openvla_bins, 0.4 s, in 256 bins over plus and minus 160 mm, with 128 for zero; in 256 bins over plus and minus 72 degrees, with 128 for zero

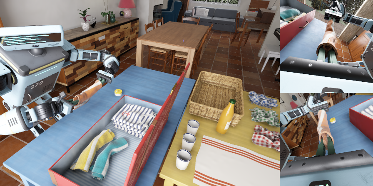R -372 47 1010, 38 -19 90, 86 43 -27, 8. L -285 -47 1161, -43 70 -56, -90 -38 21, 9. Base. Camera 740, 4 -84 -54

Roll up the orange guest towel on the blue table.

134 132 127 138 123 154 10 134 132 127 141 109 143 12 128 128 128
